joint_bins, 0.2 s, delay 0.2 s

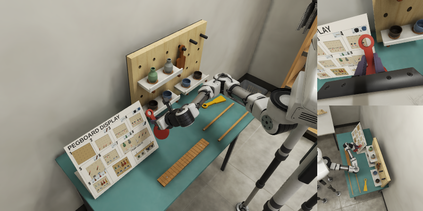R joints 43 78 -90 130 30 -103 -89, 742 99 965, 74 -18 -65, -24 -97 -1, 21. Torso joints 665. Base. Camera 371 755 1801, 34 -63 -70, -88 -48 1

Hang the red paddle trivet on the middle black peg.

158 134 127 142 119 142 120 1 128 128 128 128
